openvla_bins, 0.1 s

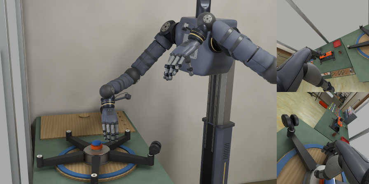R -117 212 1664, 0 96 28, 21 27 -94, 61, tips 15 9 125, 21 84 125, 4 85 125, -12 85 121, -28 86 109. L 153 -66 1321, -2 96 27, 86 -12 50, 96, tips 15 12 123, 21 -106 124, 4 -106 125, -13 -107 122, -28 -104 102. Base. Camera 796, 2 -96 -27

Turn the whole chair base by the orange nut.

111 129 133 128 118 125 162 128 128 128 128 128 128 128 128 128 128 128 128 128 128 128 128 128 128 128 128 128 255 128 128 128 128 128 128 128 128 128 128 128 128 128 128 128 128 128 128
